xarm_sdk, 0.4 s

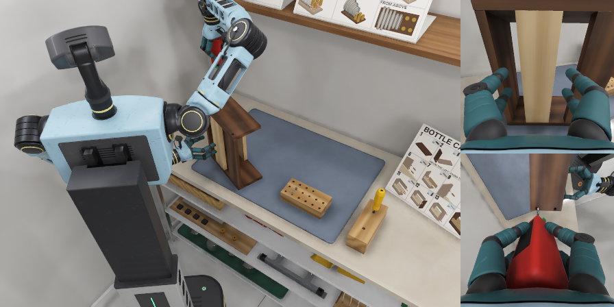R 505 -314 503, 2 -1 -100, -49 87 -2, 20, tips 19 -18 130, 19 18 129, -19 16 129, -19 -16 130. L 367 -236 189, 46 -89 0, -89 -46 0, 86, tips 19 51 131, 19 -51 131, -19 -51 132, -19 51 131. Base. Camera -820 -357 1291, 71 2 -71, -5 -100 -8
right.set_servo_cartesian([505.0, -314.0, 502.9, -179.1, 1.0, -150.4])
right.set_gripper_position(153)
right.move_thumb(18.8, -18.1, 129.5)
right.move_index(18.6, 18.2, 129.3)
right.move_middle(-18.6, 16.1, 129.4)
right.move_ring(-18.6, -16.2, 129.9)
left.set_servo_cartesian([367.3, -235.6, 189.0, -11.4, -90.0, 129.1])
left.set_gripper_position(655)
left.move_thumb(18.7, 51.0, 131.3)
left.move_index(18.6, -51.2, 131.2)
left.move_middle(-18.6, -50.9, 131.5)
left.move_ring(-18.6, 51.0, 131.2)
base.move(0.0, 0.0, 0.0)

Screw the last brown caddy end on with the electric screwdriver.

right.set_servo_cartesian([506.3, -316.3, 502.2, -179.0, 1.0, -150.5])
right.set_gripper_position(40)
right.move_thumb(17.3, 12.7, 113.0)
right.move_index(21.6, -27.3, 89.7)
right.move_middle(-15.6, -26.9, 95.4)
right.move_ring(-14.6, 26.9, 98.7)
left.set_servo_cartesian([372.6, -247.9, 189.3, -18.7, -89.9, 136.4])
left.set_gripper_position(658)
left.move_thumb(18.7, 51.5, 131.0)
left.move_index(18.6, -51.4, 131.2)
left.move_middle(-18.6, -51.0, 131.5)
left.move_ring(-18.6, 50.9, 131.2)
base.move(-0.1, -0.1, 0.0)
